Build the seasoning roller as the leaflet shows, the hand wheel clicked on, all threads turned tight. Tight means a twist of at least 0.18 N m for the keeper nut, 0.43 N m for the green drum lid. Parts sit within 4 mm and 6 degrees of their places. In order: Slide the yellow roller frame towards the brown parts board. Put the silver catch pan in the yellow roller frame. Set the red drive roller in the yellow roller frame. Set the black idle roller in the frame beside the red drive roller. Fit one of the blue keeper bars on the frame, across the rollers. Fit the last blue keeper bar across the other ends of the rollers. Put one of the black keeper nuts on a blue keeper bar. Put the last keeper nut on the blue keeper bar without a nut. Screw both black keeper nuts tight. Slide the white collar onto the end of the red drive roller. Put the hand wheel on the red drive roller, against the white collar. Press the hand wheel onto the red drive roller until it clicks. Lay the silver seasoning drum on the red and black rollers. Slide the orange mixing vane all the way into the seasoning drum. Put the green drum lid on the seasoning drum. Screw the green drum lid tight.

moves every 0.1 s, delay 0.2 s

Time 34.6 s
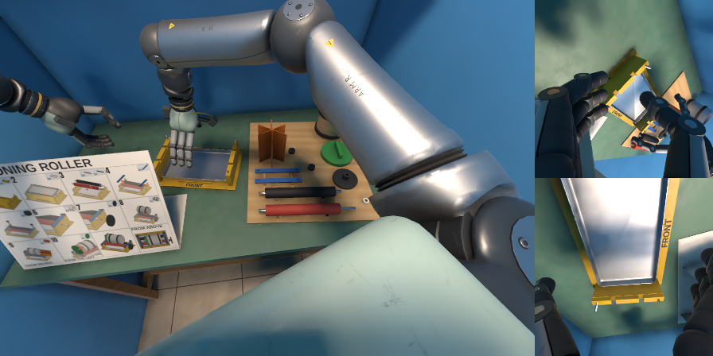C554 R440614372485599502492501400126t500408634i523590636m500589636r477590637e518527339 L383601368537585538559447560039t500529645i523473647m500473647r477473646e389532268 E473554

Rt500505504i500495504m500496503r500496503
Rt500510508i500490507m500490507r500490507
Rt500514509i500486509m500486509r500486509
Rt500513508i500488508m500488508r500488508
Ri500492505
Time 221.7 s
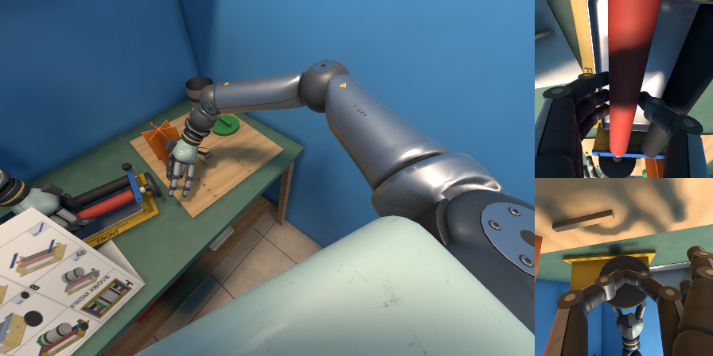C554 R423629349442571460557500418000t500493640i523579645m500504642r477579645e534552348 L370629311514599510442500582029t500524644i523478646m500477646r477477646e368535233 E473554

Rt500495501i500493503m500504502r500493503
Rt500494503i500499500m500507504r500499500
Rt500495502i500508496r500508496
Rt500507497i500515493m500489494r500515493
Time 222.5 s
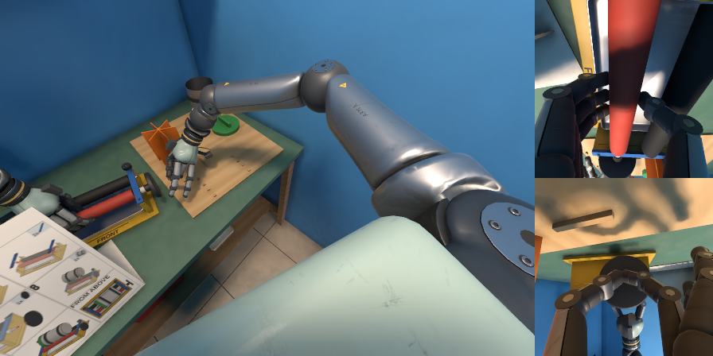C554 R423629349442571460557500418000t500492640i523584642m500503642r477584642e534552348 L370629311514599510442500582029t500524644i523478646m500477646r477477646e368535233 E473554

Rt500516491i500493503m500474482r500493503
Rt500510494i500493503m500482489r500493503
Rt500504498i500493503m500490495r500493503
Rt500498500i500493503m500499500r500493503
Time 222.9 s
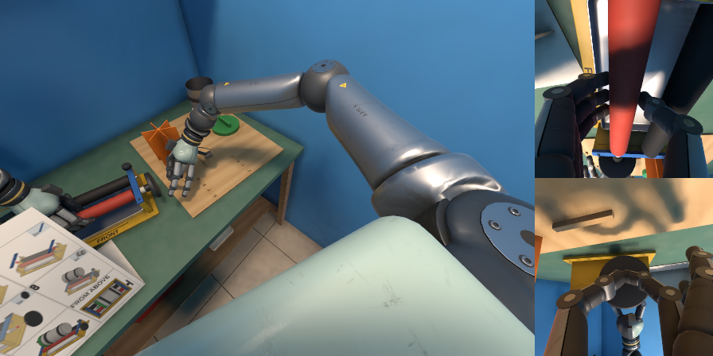C554 R423629349442571460557500418000t500493639i523578645m500504642r477578645e534552348 L370629311514599510442500582029t500524644i523478646m500477646r477477646e368535233 E473554

Rt500493503m500507504r500493503
Ri500504498r500504498
Ri500512495r500512495
Rt500510495i500516492m500484491r500517492
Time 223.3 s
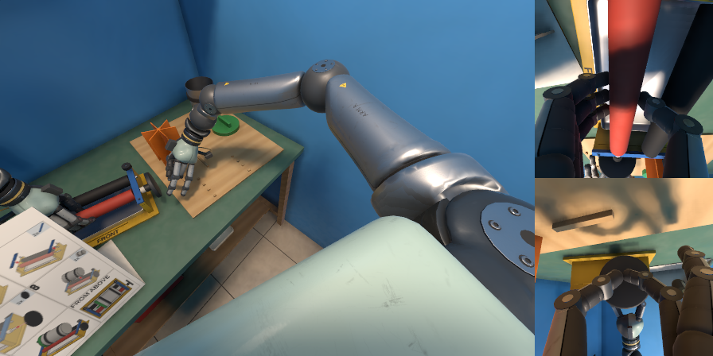C554 R423629349442571460557500418000t500490640i523571648m500506644r477571648e534552348 L370629311514599510442500582029t500524644i523478646m500477646r477477646e368535233 E473554

Rt500526485m500463472
Rt500535475i500503498m500454455r500504498
Rt500528481i500494503m500463466r500493503
Rt500521486m500469475r500493504
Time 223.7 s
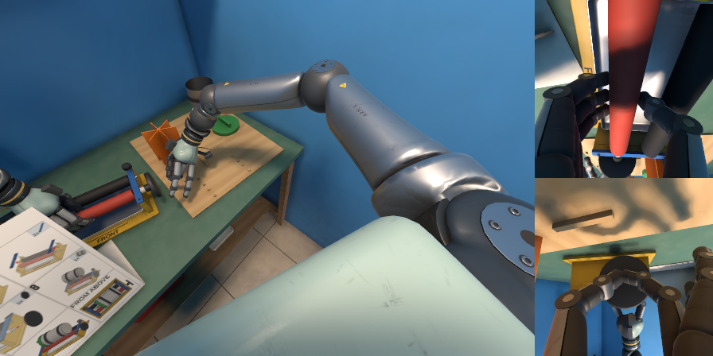C554 R423629349442571460557500418000t500492640i523586641m500503642r477586641e534552348 L370629311514599510442500582029t500524644i523478646m500477646r477477646e368535233 E473554

Rt500515491i500493503m500475483r500493503
Rt500510494i500493503m500483489r500493503
Rt500503498i500493503m500491496r500493503
Rt500497501i500493503m500500501r500493503
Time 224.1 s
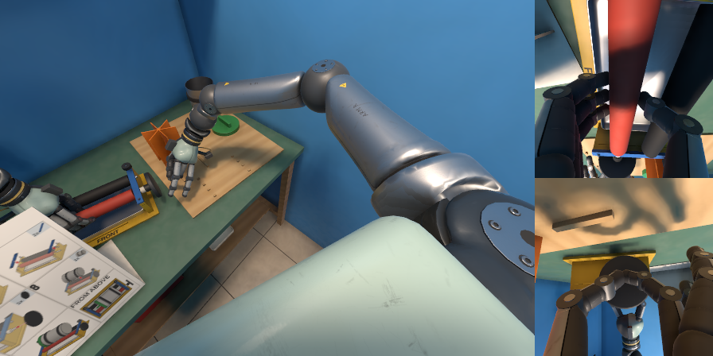C554 R423629349442571460557500418000t500493639i523579644m500504642r477579644e534552348 L370629311514599510442500582029t500524644i523478646m500477646r477477646e368535233 E473554

Rt500493503i500493502m500507504r500493502
Ri500504498r500505498
Rt500501500i500513495m500498499r500513495
Rt500519490i500516493m500472481r500516493
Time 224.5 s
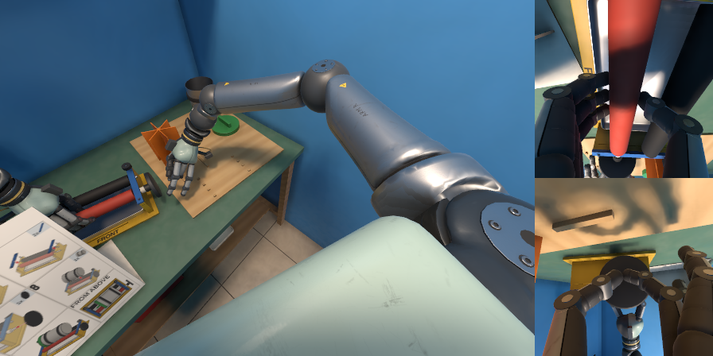C554 R423629349442571460557500418001t500488641i523570648m500507645r477570648e534552348 L370629311514599510442500582029t500524644i523478646m500477646r477477646e368535233 E473554

Rt500532478i500509496m500456460r500509496
Rt500530478i500499500m500461462r500498500
Rt500523484i500493504m500468472r500493504
Rt500517489m500474480
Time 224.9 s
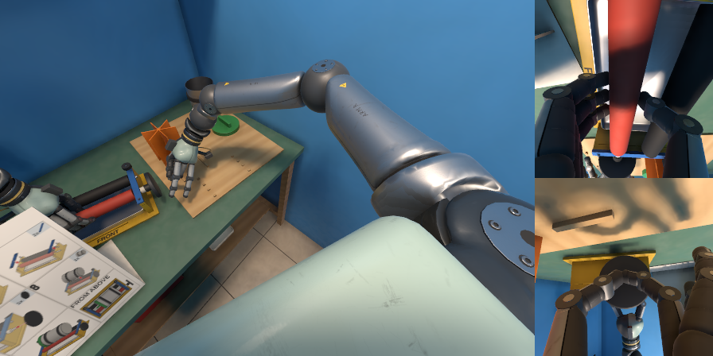C554 R423629349442571460557500418000t500492639i523585642m500503641r477585642e534552348 L370629311514599510442500582029t500524644i523478646m500477646r477477646e368535233 E473554

Rt500511493i500493503m500481487r500493503
Rt500505497i500493503m500489494r500493503
Rt500499500i500493503m500497499r500493503
Rt500494503i500493503m500506504r500493503
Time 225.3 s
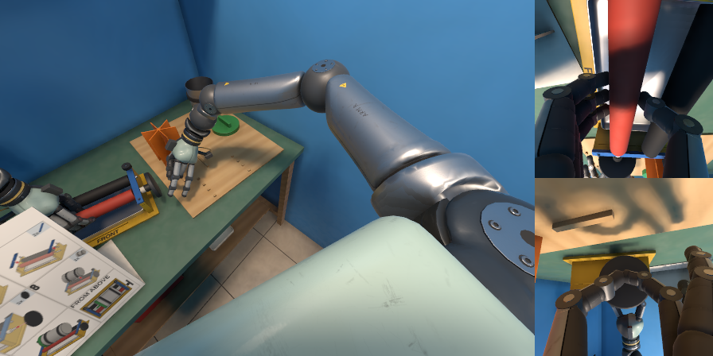C554 R423629349442571460557500418000t500492639i523576646m500504642r477576646e534552348 L370629311514599510442500582029t500524644i523478646m500477646r477477646e368535233 E473554

Rt500494503i500501499m500507504r500501499
Ri500510495r500510495
Rt500511495i500515492m500483490r500516492
Rt500527485i500513494m500462471
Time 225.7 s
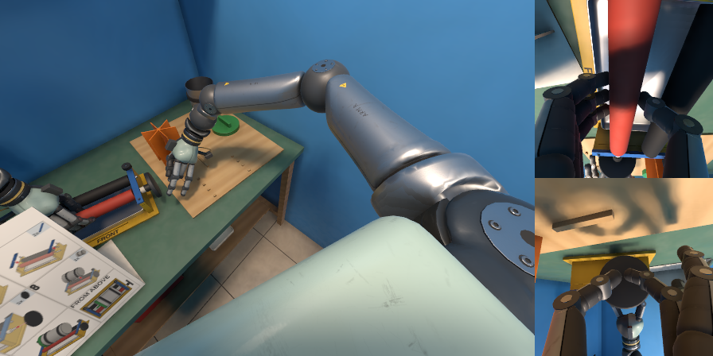C554 R423629349442571460557500418004t500487641i523572648m500509645r477571648e534552348 L370629311514599510442500582029t500524644i523478646m500477646r477477646e368535233 E473554

Rt500535476i500505498m500455456r500505498
Rt500528482i500493503m500464468r500493503
Rt500521486i500493504m500469476r500493504
Rt500515491i500493503m500476484r500493503
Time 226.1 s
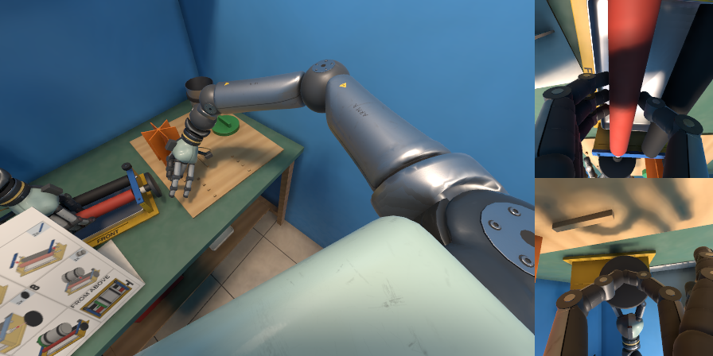C554 R423629349442571460557500418000t500493640i523585642m500503642r477585642e534552348 L370629311514599510442500582029t500524644i523478646m500477646r477477646e368535233 E473554

Rt500509494i500493503m500484490r500493503
Rt500503498i500493503m500492496r500493503
Rt500497501i500493503m500501501r500493503
Rt500493502i500496501m500507504
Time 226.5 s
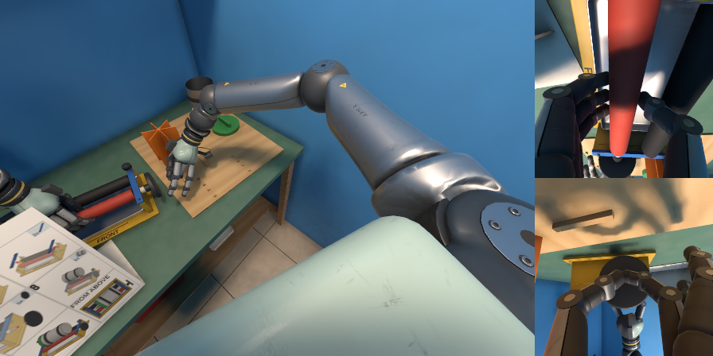C554 R423629349442571460557500418000t500493640i523577646m500504642r477577646e534552348 L370629311514599510442500582029t500524644i523478646m500477646r477477646e368535233 E473554

Ri500506497r500506497
Rt500502500i500513494m500496499r500513494
Rt500520491i500515493m500471481r500515493
Rt500533479i500509496m500456460r500509496
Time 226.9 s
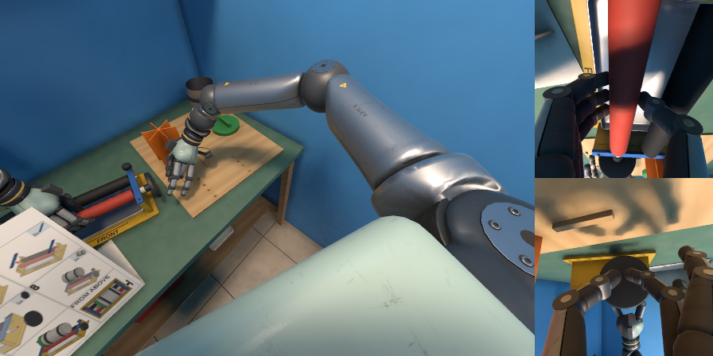C554 R423629349442571460557500418005t500487641i523574647m500509646r477574647e534552348 L370629311514599510442500582029t500524644i523478646m500477646r477477646e368535233 E473554

Rt500531478i500498501m500461461r500499501
Rt500524484i500493503m500466471r500493504
Rt500518488i500493504m500473479
Rt500512493i500493503m500480486r500493503
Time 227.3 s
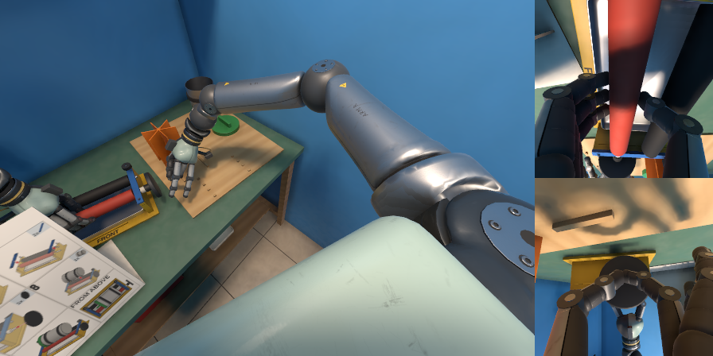C554 R423629349442571460557500418000t500493640i523584642m500503642r477584642e534552348 L370629311514599510442500582029t500524644i523478646m500477646r477477646e368535233 E473554

Rt500506496i500493503m500487492r500493503
Rt500499499i500493503m500496498r500493503
Rt500494502i500493503m500505503r500494502
Rt500494503i500501499m500507504r500502499
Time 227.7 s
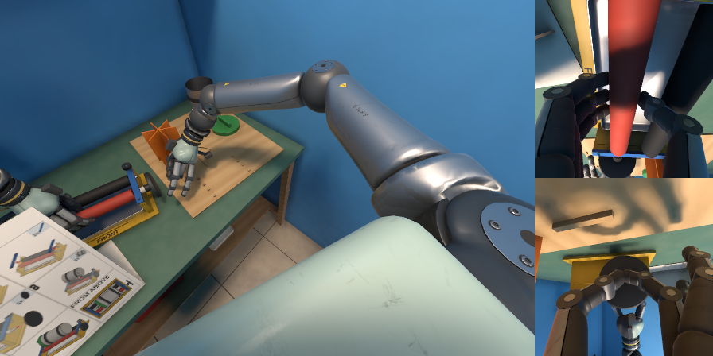C554 R423629349442571460557500418000t500492640i523574647m500504642r477575647e534552348 L370629311514599510442500582029t500524644i523478646m500477646r477477646e368535233 E473554

Rt500495502i500510496r500510495
Rt500512495i500516493m500481489r500515493
Rt500528483m500460468
Rt500535476i500504498m500455456r500504498
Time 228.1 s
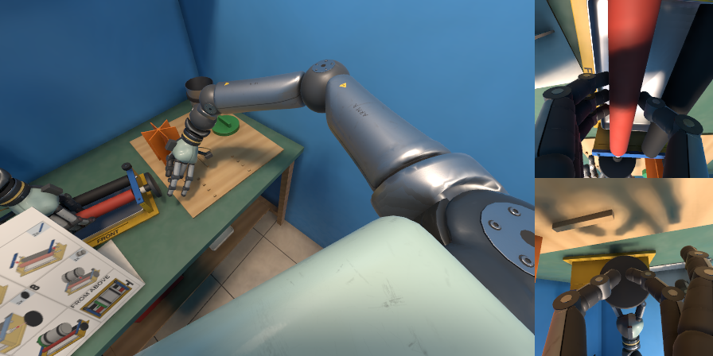C554 R423629349442571460557500418005t500487642i523577646m500510646r477577646e534552348 L370629311514599510442500582029t500524644i523478646m500477646r477477646e368535233 E473554

Rt500527482i500496502m500464468r500494503
Rt500520487i500493504m500470476
Rt500514491i500493503m500477484r500493503
Rt500508495i500493503m500484490r500493503
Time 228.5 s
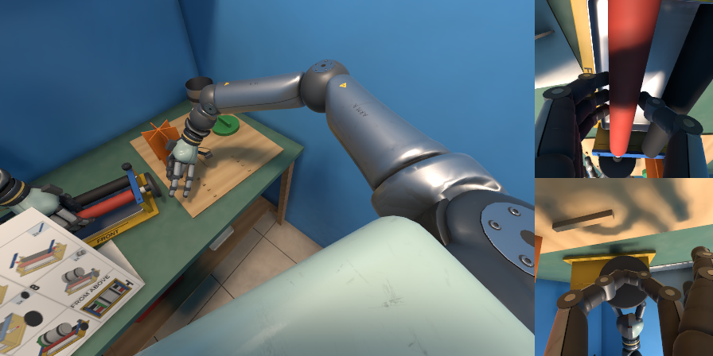C554 R423629349442571460557500418000t500493640i523582643m500503642r477582644e534552348 L370629311514599510442500582029t500524644i523478646m500477646r477477646e368535233 E473554

Rt500502498i500493503m500492496r500493503
Rt500496501i500493503m500502501r500493503
Rt500493503i500498500m500507504r500497501
Ri500506497r500506497
